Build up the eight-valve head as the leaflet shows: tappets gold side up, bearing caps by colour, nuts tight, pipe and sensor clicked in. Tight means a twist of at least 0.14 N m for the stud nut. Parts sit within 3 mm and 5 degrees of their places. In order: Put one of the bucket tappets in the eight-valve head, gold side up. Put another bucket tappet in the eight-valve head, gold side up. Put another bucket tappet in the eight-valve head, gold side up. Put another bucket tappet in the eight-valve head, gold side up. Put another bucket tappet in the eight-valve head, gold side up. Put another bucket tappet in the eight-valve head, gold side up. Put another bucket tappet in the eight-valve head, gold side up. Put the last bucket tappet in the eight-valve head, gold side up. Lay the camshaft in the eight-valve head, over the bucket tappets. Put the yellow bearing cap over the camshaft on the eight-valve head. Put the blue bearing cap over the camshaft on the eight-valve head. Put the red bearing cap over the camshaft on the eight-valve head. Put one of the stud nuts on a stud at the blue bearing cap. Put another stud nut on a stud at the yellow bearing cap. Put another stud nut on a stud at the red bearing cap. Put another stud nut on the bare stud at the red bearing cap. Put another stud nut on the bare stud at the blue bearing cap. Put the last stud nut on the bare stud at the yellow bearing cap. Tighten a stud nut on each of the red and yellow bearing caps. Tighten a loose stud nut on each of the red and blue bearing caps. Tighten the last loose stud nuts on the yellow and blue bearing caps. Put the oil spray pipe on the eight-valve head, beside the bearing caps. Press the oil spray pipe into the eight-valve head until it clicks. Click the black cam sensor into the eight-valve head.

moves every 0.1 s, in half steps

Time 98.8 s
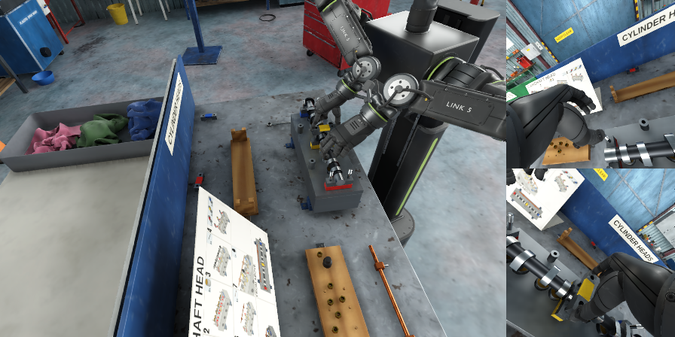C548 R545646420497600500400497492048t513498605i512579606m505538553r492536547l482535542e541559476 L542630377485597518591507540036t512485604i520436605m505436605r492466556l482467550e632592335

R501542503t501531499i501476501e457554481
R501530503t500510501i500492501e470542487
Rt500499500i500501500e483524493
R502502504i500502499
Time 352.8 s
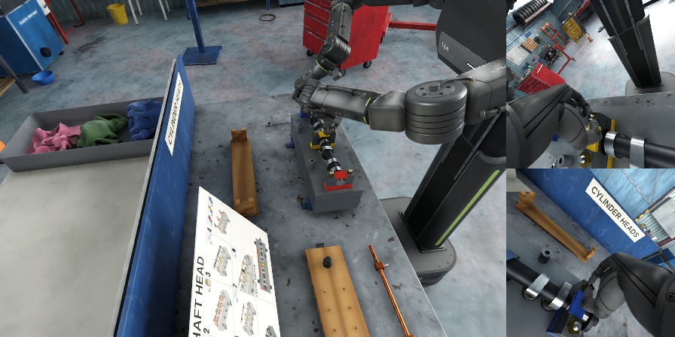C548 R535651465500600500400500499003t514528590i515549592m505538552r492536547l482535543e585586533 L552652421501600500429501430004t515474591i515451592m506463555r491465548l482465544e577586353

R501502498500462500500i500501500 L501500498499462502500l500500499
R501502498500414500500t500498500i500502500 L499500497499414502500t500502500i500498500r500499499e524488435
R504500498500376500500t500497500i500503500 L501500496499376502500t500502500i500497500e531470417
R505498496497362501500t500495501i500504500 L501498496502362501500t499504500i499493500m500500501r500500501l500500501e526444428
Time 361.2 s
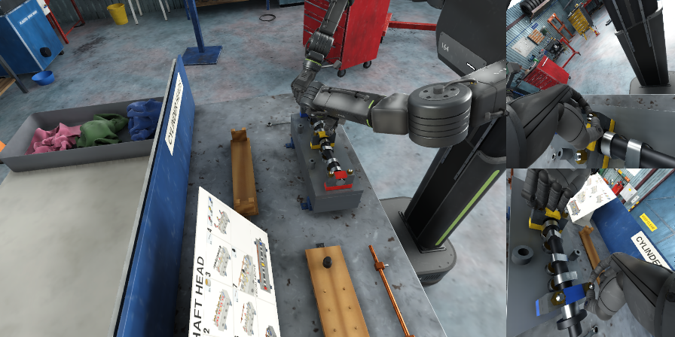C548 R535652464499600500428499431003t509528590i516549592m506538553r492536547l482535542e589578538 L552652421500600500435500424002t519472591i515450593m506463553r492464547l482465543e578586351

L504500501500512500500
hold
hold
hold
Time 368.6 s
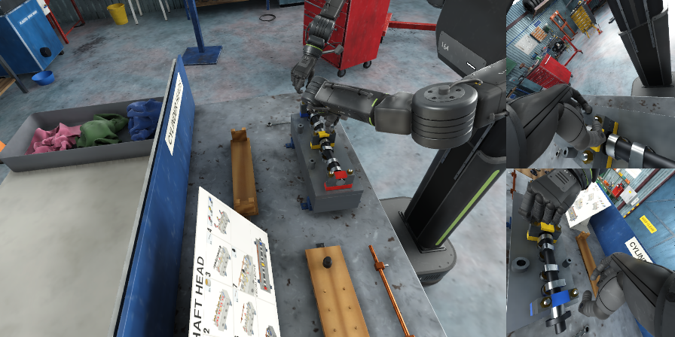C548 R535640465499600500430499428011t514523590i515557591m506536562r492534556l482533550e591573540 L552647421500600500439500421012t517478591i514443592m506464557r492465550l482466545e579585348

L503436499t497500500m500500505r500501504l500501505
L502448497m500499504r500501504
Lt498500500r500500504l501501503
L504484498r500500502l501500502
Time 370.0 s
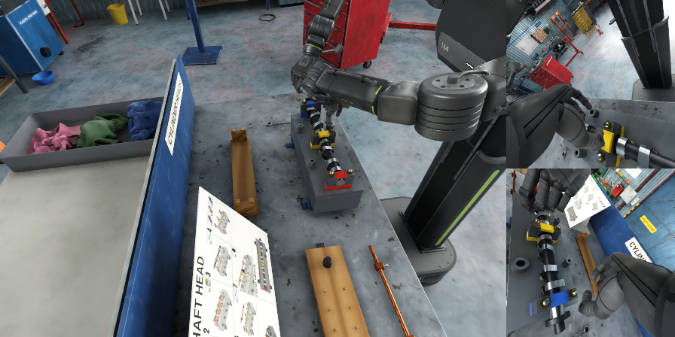C548 R534639465499600500430499428011t514523590i515557591m506536562r492534556l482533550e591573540 L552639421500600500439500421033t514489602i514428604m504459584r492466555l482467550e579579347

Lt499520502i505483501m499457521
Lt499511499i504492499m502470505
Lt499504499m502484500
hold
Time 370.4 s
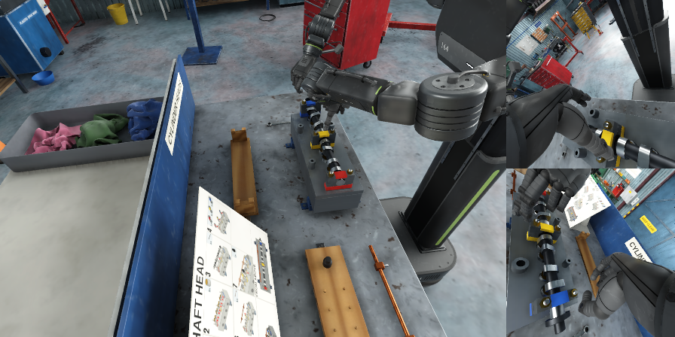C548 R534639465499600500430499428011t514523590i515557591m506536562r492534556l482533550e591573540 L552640421500600500439500421080t513509604i519411604m504416605r492466555l482467550e579579347

hold
Ri500500501
Rt501497504i499504506m499500504
Rt501488512i500514513m499504521
Rt501475514i503525512m499524537
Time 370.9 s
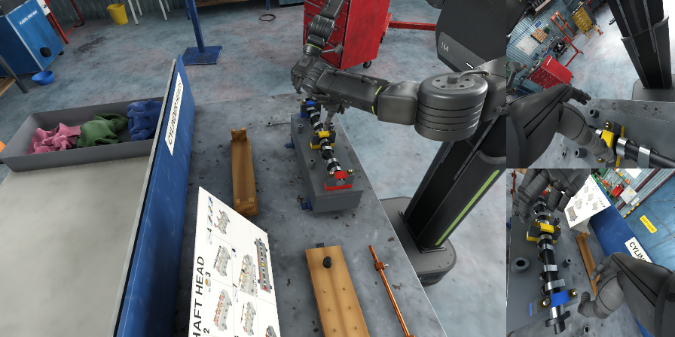C548 R534639465499600500430499428018t515519595i514563599m506536569r492534556l482533550e591573540 L552640421500600500439500421080t513511603i520411604m505410605r492466555l482467550e579579347

Rt499472508i505523506m498544536
Rt498479501i505517500m500547521
Rm503532505
Rm502515500
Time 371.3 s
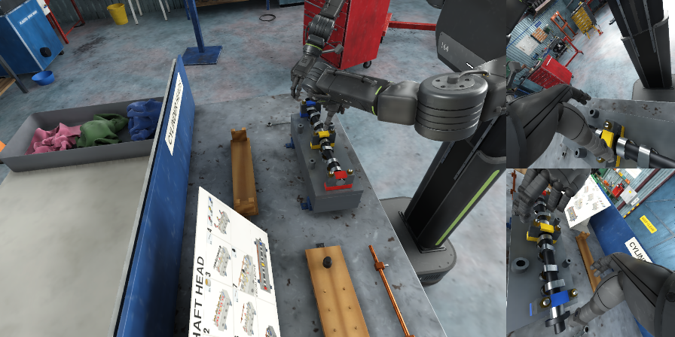C548 R534639465499600500430499428080t513491604i519589604m504585606r492534556l482533550e591573540 L552640421500600500439500421080t513511603i520411604m505410605r492466555l482467550e579579347

hold
hold
hold
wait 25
R516494498498508503500t500504501i500497501m500499500 L510492492t500499500i500501500m500501500
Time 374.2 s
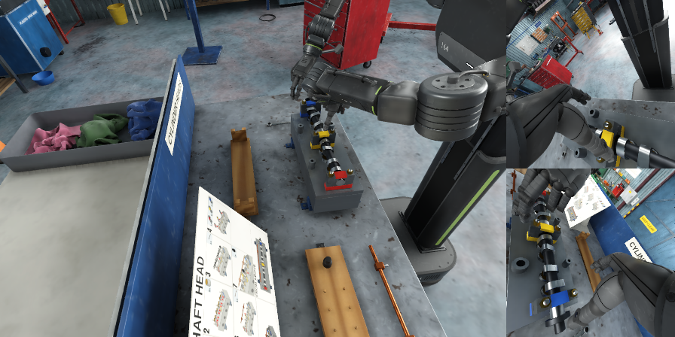C548 R535639465499600500430499428080t513490603i519589604m505590605r492534556l482533550e591573540 L552639421500600500439500421080t513510603i520411604m505411605r492466555l482467550e579579347

R532492499494518508500t500511501i500490501m500493500 L521488483500502500500t500494501i500506501m500507500
R552486501488532514500t500516501i500485501m500488500 L542496466500504500500t500489501i500512501m500512500
R567482501485540519500t500514500i501488500m500488500 L567510446500508500500t500485501i500514501m500512500
R563480499485540519500t500512500i501489500m500488500 L592524427501510498500t500487500i500512500m500512500
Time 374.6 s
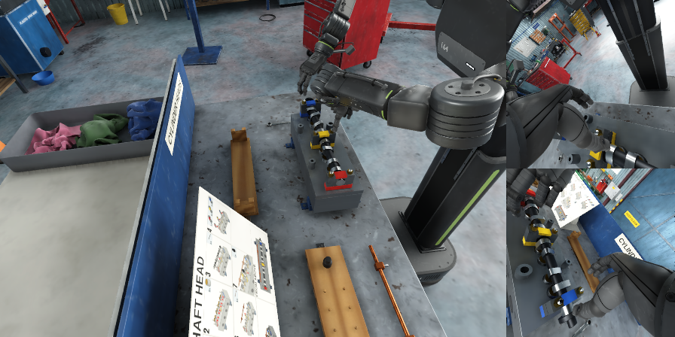C548 R542638465491600495420490441057t513506604i520574605m505577605r492534556l482533550e597575545 L559640416500600500437500423061t513497605i520425606m505423605r492466555l482467550e581579341

R552482498486532517500t500513500i500488500m500488500 L608532414502512497500t500488500i500511500m500512500
R533488498491520511500t500508500i500488500m500488500 L617536405502514497500t500487500i500511500m500512500e569508404
Rt500505500i500495500m500488500e506500502 L622538401502514497500t500487500i500512500m500512500
R507498497499504502500t500503500i500496500m500495500 L624540400502514497500t500495500i500502500m500502500
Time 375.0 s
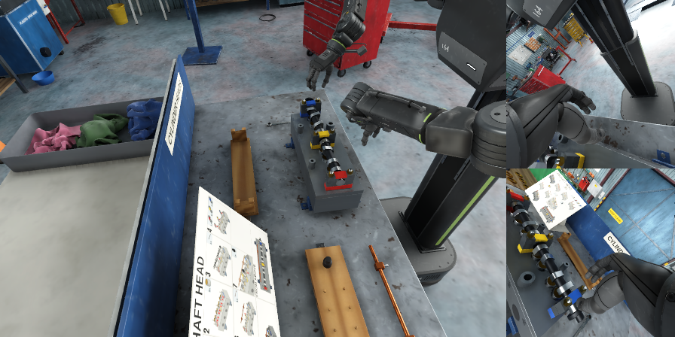C548 R547636465485598491414482452034t513515604i520562605m505563606r492534556l482533550e602578548 L577646401501600501431502427032t513483605i520438606m505438606r492466555l482467550e592580326

Rm500496500 L625540399501514496500t501480495i499509498m500510497r500500499l500500498
Rt500503499i500497499m500497499 L627540400499514497500t500499500i500504500m500504500r500500501l501500500
R503498499t501517496i499490498m500490497r500500498l500500499 L627540400499514497500t500493498i500506499m500505499r500499500
Rt500503500i500498500m500498500r499500500l500499500 L627540400501514498500t502479492i499514496m500512496r500499498l500500499
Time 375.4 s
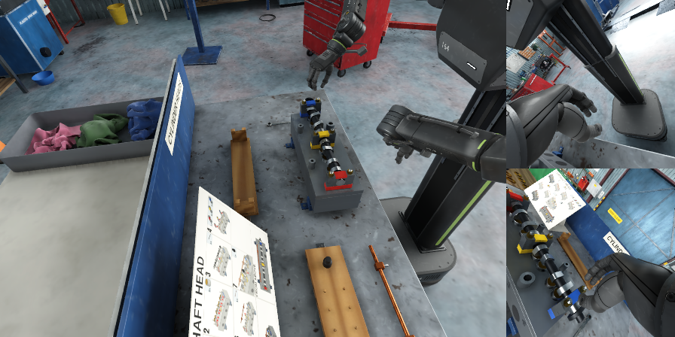C548 R547636465485598492414482452018t513525603i519556604m505556604r492534555l482533549e601578548 L597652385502600502426503433018t513474603i519444605m505443604r492466555l483467550e608582312

Rt499497501i500502501m500502501r500500501 L627540400502514497500t500498500i500502500m500502500r499500500l499500500
Rt499492502r500500501l500500501 L627538400501514496500t499509503i501496502m500497502r500500501
L626538401501514496500l500500501
Ri500501500 L626540401499514497500i501496501
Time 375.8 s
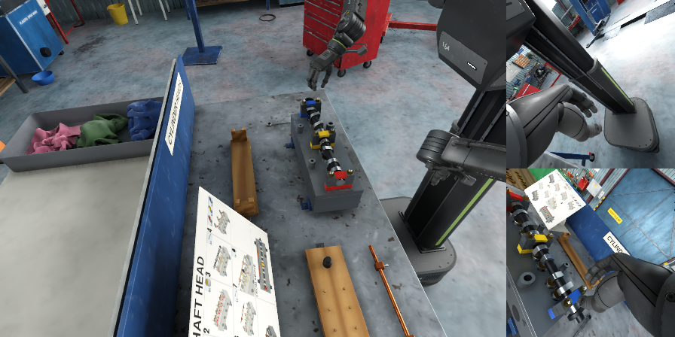C548 R547636465485598492414483452028t512519605i520559606m505560605r492534556l482533550e601578548 L617659369503600503421504438021t513477604i520444606m505443605r492466556l482467550e630582303

L626540401499514497500
L626540401499514497500
L627540400501514496500t500501500
L626538401501514496500
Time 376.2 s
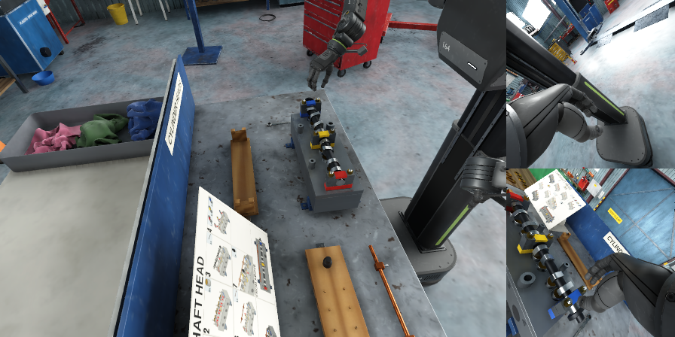C548 R547636465485598492414483452028t512519605i520560605m505560605r492534556l482533550e601578548 L636665353505600504417506444023t512478605i520443606m505443605r492466556l482467550e652579300

L619538404499514497500
L604542416499512497500
L587548431498510499500
L557554454498508499500
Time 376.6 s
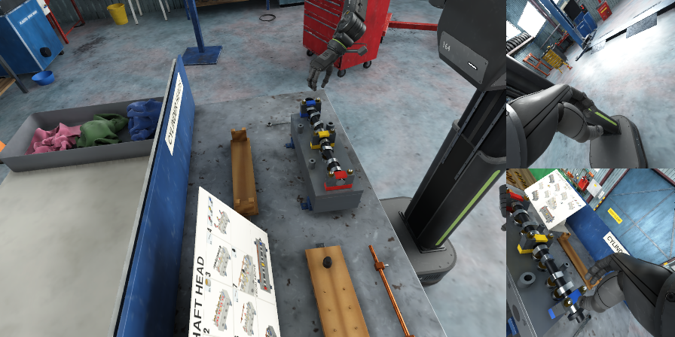C548 R547636465485598492414483452028t512519605i520560605m505560605r492534556l482533550e601578548 L652672340506600504414507449023t512479605i520443606m505443605r492466556l482467550e665574301

L534556475
L515542488
hold
hold
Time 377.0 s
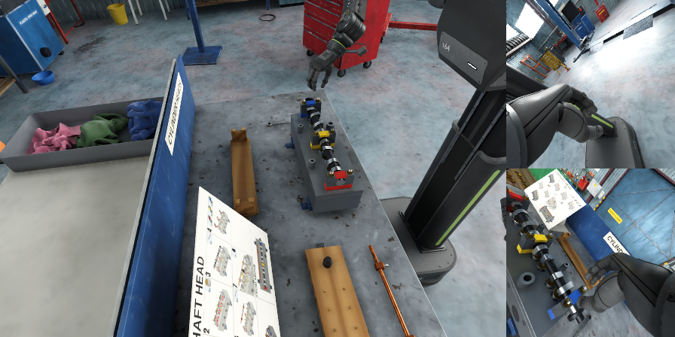C548 R547636464485598492414483452028t512519605i520560605m505560605r492534556l482533550e601578547 L655679338506600503413507451023t512479605i520443606m505443605r492466556l482467550e661576301

hold
hold
hold
hold
hold
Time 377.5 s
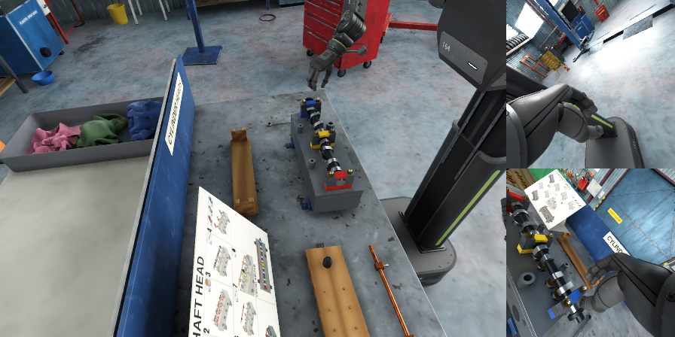C548 R547636464485598492414483452028t512519605i520560605m505560605r492534556l482533550e601578547 L655679338506600503413507451023t512479605i520443606m505443605r492466556l482467550e661576301

R501500503 L499498504
hold
hold
hold
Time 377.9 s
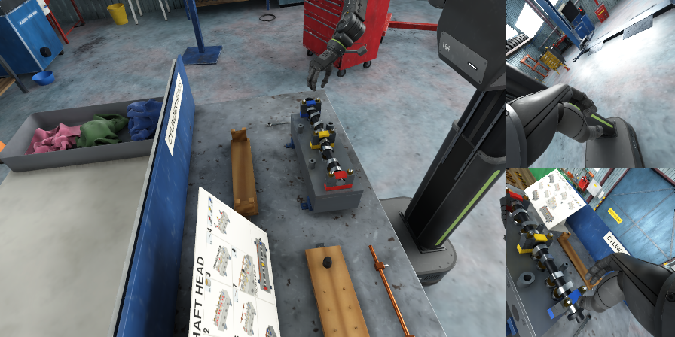C548 R547636465485598492414483452028t512519605i520560605m505560605r492534556l482533550e601578548 L655679338506600503413507451023t512479605i520443606m505443605r492466556l482467550e661576301

R502500501
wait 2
L502500501 B502502497
B508509488
B516519476
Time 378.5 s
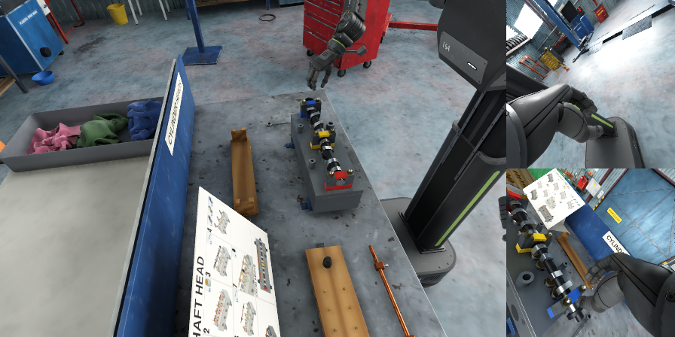C548 R547636466484598492413482453028t512519605i520560605m505560605r492534556l482533550e602578547 L653678338506600503413506452023t512479605i520443606m505443605r492466556l482467550e657576299

B524529464
B531536453
B536542445
B540545441
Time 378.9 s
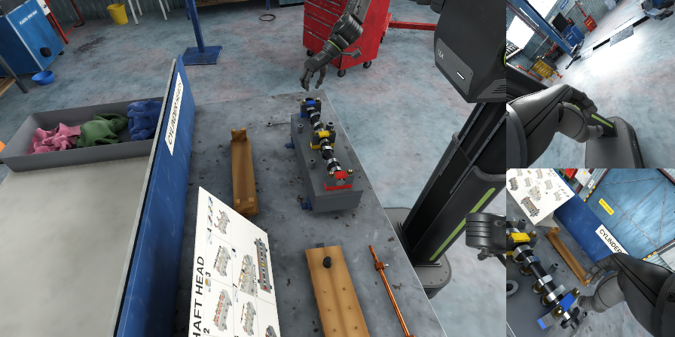C548 R540636464483598494408482465028t512519605i520560605m505560605r492534556l482533550e606578538 L628679323506600502407507464023t512479605i520443606m505443605r492466556l482467550e628576285

B541547439
B541546439
B538543443
B533538450
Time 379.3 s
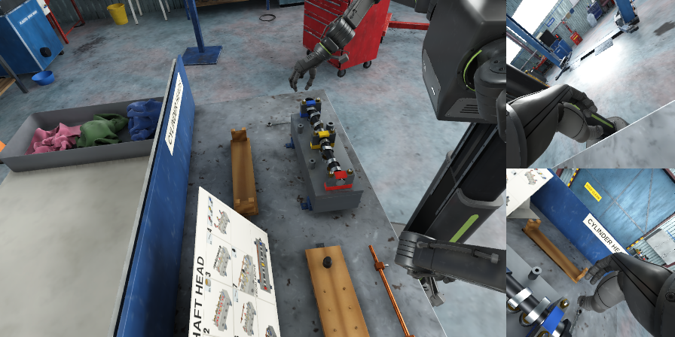C548 R532636465483598497403483481028t512519605i520560605m505560605r492534556l482533550e610578526 L596679311507600501402507480023t512479605i520443606m505443605r492466556l482467550e585576273

L503498502500500500500 B527532458
B520524469
B512514482
hold
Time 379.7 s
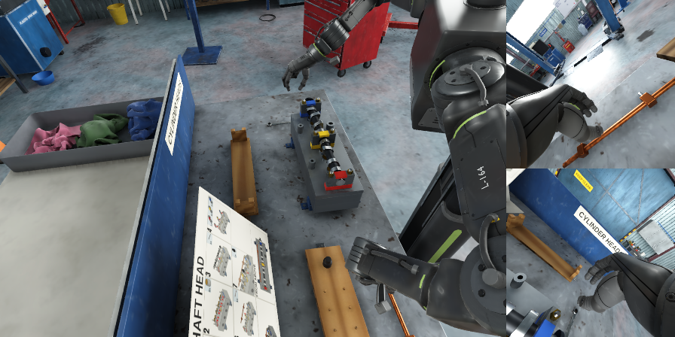C548 R526636466483599499402483492028t512519605i520560605m505560605r492534556l482533550e612578519 L572679306507600501401508491023t512479605i520443606m505443605r492466556l482467550e561576270

hold
hold
hold
hold
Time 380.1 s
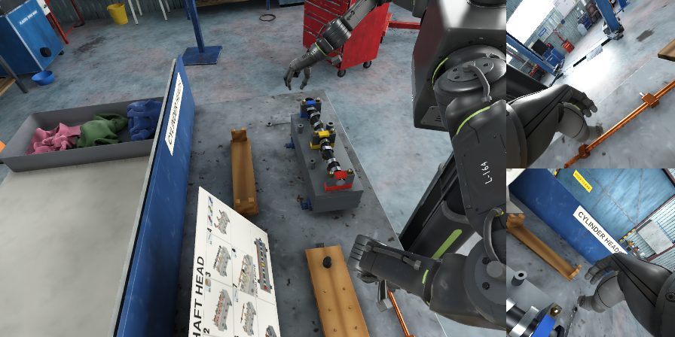C548 R528636467482598499402482492028t512519605i520560605m505560605r492534556l482533550e611578519 L573679307507600500401507492023t512479605i520443606m505443605r492466556l482467550e562576270

hold
hold
hold
hold
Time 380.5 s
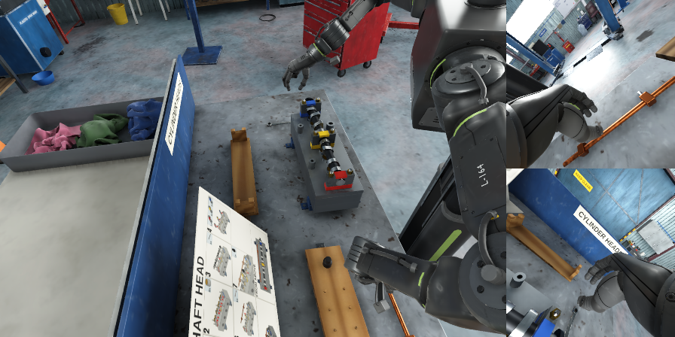C548 R527636467483598499402483492028t512519605i520560605m505560605r492534556l482533550e611578519 L572679306507600501401507492023t512479605i520443606m505443605r492466556l482467550e561576270

hold
hold
hold
L503516492
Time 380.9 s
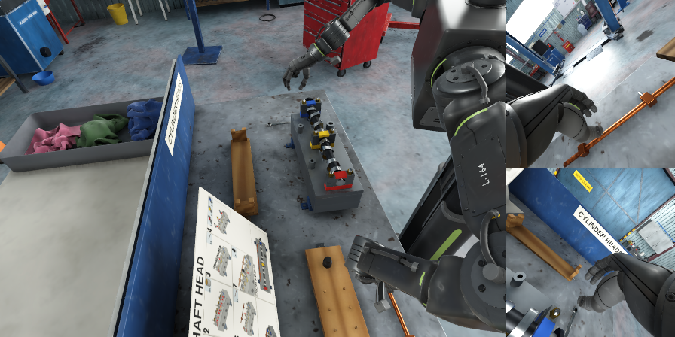C548 R527636467483598499402483492028t512519605i520560605m505560605r492534556l482533550e611578519 L572679307507600500401507492023t512479605i520443606m505443605r492466556l482467550e561576270

L503532488
L505546489
L502548494
L502536497500498500500
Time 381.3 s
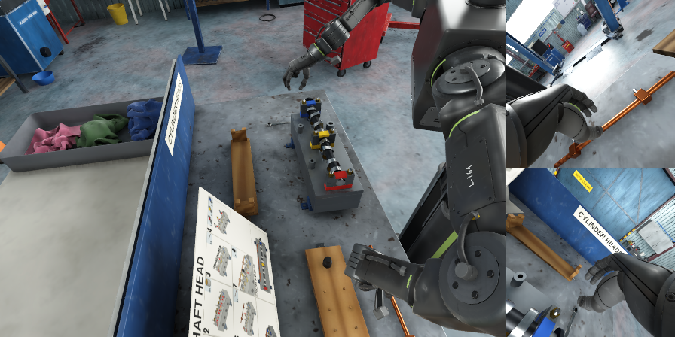C548 R527636467483598499402483492028t512519605i520560605m505560605r492534556l482533550e611578519 L572685305507600501401507492023t512479605i520443606m505443605r492466556l482467550e557579272

hold
L503506499
hold
hold
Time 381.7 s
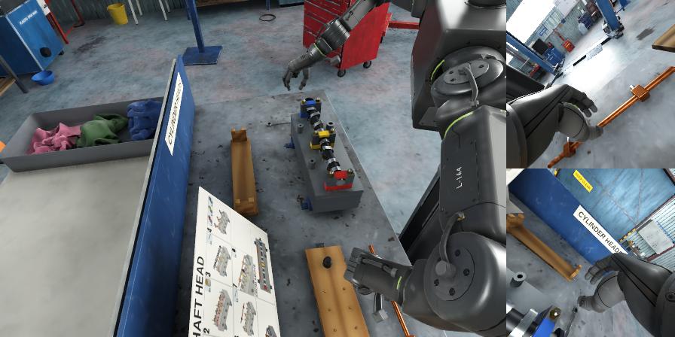C548 R527636467483598499402483492028t512519605i520560605m505560605r492534556l482533550e611578519 L572687305507600501401507491023t512479605i520443606m505443605r492466556l482467550e555581273

hold
L502512501
L502524504501502503500
L503532502
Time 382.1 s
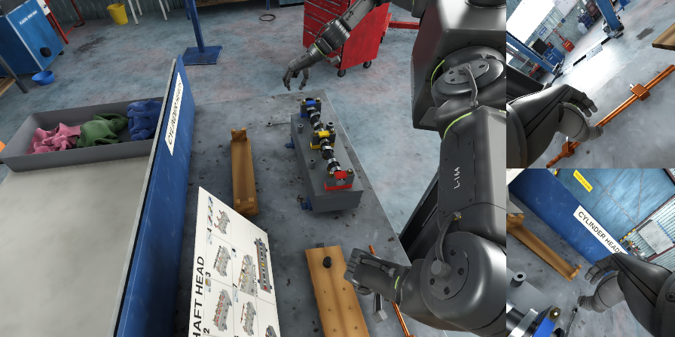C548 R527636467483598499402483492028t512519605i520560605m505560605r492534556l482533550e611578519 L572689305507600501401507491023t512479605i520443606m505443605r492466556l482467550e553582273

L503532502t500496500i500504500m500503500
L503524502t500494500i500506500m500505500
L504514501i500507500m500505500e497514505
L504506501t500495500i500507500m500505500
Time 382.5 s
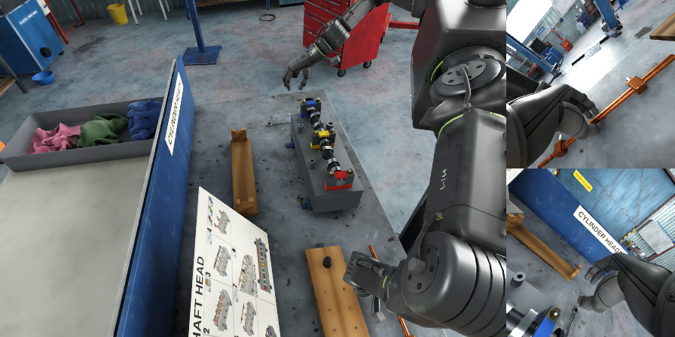C548 R527636467483598499402483492028t512519605i520560605m505560605r492534556l482533550e611578519 L572693305506600501401506492014t513474605i520448606m505447606r492466556l482467550e550585275

Lt500495500i500507500m500505500
L503504499t500494500i500507500m500506500
Lt500498499i500506499m500506499
Li499502499m500506500
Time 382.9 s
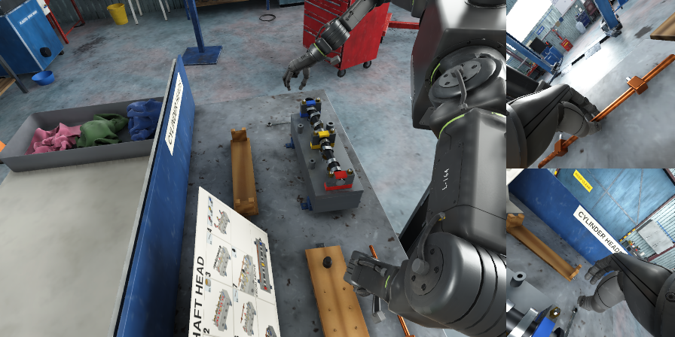C548 R527636467483598499402483492028t512519605i520560605m505560605r492534556l482533550e611578519 L573693305506600501401506492007t513473605i521454607m505453606r492466556l482467550e551585275

Lt500494498i499505498m500501499
Lt501489497i498506498m500502498r500500498l501500499
Lt501487497i498507498m500503498l501500498
L503500499t501487497r500500497
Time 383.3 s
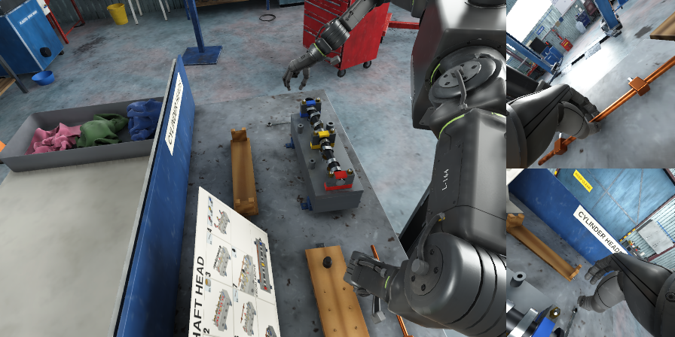C548 R527636467483598499402483492028t512519605i520560605m505560605r492534556l482533550e611578519 L572693305506600501401506491006t512472605i520455606m505453605r492466554l482467549e551585275

L503496499m500504498l501500498
L503484499r500500498l500500498
L503470499
L499446502500498500500r500500498l500500498
